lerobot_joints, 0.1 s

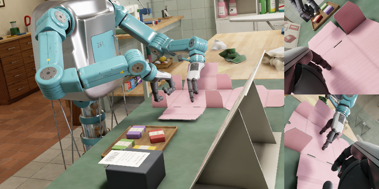R joints 35 51 -36 104 84 -58 -36, 463 -198 77, 8 16 -98, 43 89 18, 14, tips 17 27 106, 18 68 108, 6 43 74. L joints 50 12 -46 71 66 -72 -50, 508 21 15, 1 -1 -100, -10 99 -1, 63, tips 14 8 124, 15 -97 125, 6 -43 73. Torso joints 350. Base. Camera 933 -1423 501, -40 87 -29, 92 38 -13
{"right_j1.pos": 35.1, "right_j2.pos": 50.7, "right_j3.pos": -35.7, "right_j4.pos": 104.5, "right_j5.pos": 83.5, "right_j6.pos": -58.3, "right_j7.pos": -36.0, "right_grip.pos": 15, "right_thumb_x.pos": 17.4, "right_thumb_y.pos": 26.6, "right_thumb_z.pos": 106.2, "right_index_x.pos": 17.6, "right_index_y.pos": 67.9, "right_index_z.pos": 107.9, "right_middle_x.pos": 6.1, "right_middle_y.pos": 43.4, "right_middle_z.pos": 74.0, "left_j1.pos": 50.3, "left_j2.pos": 11.9, "left_j3.pos": -45.8, "left_j4.pos": 71.0, "left_j5.pos": 65.9, "left_j6.pos": -72.3, "left_j7.pos": -49.8, "left_grip.pos": 66, "left_thumb_x.pos": 14.4, "left_thumb_y.pos": 8.1, "left_thumb_z.pos": 123.8, "left_index_x.pos": 15.2, "left_index_y.pos": -97.1, "left_index_z.pos": 125.4, "left_middle_x.pos": 6.2, "left_middle_y.pos": -43.3, "left_middle_z.pos": 72.8, "t1.pos": 350.0, "forward.pos": 0.0, "left.pos": 0.0, "turn_left.pos": 0.0}

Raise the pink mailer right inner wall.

{"right_j1.pos": 31.9, "right_j2.pos": 51.0, "right_j3.pos": -35.5, "right_j4.pos": 98.7, "right_j5.pos": 83.0, "right_j6.pos": -55.1, "right_j7.pos": -40.1, "right_grip.pos": 15, "right_thumb_x.pos": 17.3, "right_thumb_y.pos": 26.4, "right_thumb_z.pos": 106.2, "right_index_x.pos": 17.6, "right_index_y.pos": 68.0, "right_index_z.pos": 107.9, "right_middle_x.pos": 6.1, "right_middle_y.pos": 43.5, "right_middle_z.pos": 73.4, "left_j1.pos": 49.7, "left_j2.pos": 11.6, "left_j3.pos": -46.2, "left_j4.pos": 69.3, "left_j5.pos": 65.7, "left_j6.pos": -71.6, "left_j7.pos": -51.0, "left_grip.pos": 62, "left_thumb_x.pos": 14.6, "left_thumb_y.pos": 4.7, "left_thumb_z.pos": 124.6, "left_index_x.pos": 15.1, "left_index_y.pos": -96.7, "left_index_z.pos": 126.1, "left_middle_x.pos": 6.2, "left_middle_y.pos": -43.4, "left_middle_z.pos": 72.9, "t1.pos": 349.3, "forward.pos": 0.0, "left.pos": -0.1, "turn_left.pos": 0.0}
